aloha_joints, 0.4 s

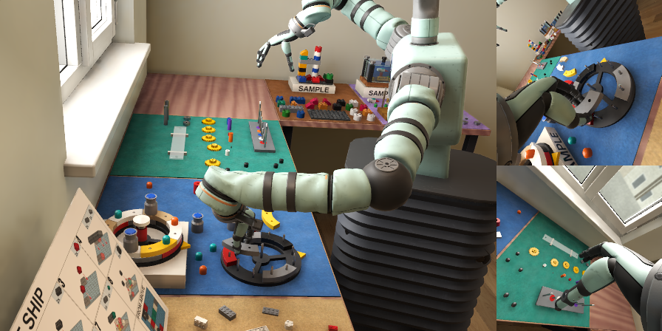R joints 110 65 -75 130 -138 103 -121, 447 -107 1056, 0 0 -100, 100 0 0, 81, tips 13 -10 103, 18 89 104, 3 90 105. L joints 10 76 -5 81 149 -111 -69, 363 489 821, 0 0 -100, 12 99 0, 21, tips 13 -23 104, 18 -56 105, 3 -57 105. Torso joints 209. Base. Camera 162 1348 1428, 21 -88 -43, -96 -26 8
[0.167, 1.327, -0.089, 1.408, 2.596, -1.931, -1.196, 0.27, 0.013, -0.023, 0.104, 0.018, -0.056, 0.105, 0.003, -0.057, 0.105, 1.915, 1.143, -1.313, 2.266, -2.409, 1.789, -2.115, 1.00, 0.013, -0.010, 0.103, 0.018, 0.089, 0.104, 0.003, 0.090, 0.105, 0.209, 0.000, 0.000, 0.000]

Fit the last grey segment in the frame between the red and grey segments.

[0.170, 1.322, -0.116, 1.361, 2.617, -2.037, -1.290, 0.09, 0.014, -0.037, 0.100, 0.018, -0.048, 0.103, 0.003, -0.051, 0.104, 1.914, 1.143, -1.313, 2.267, -2.409, 1.789, -2.115, 1.00, 0.013, -0.010, 0.103, 0.018, 0.089, 0.104, 0.003, 0.090, 0.105, 0.209, 0.000, 0.000, 0.000]
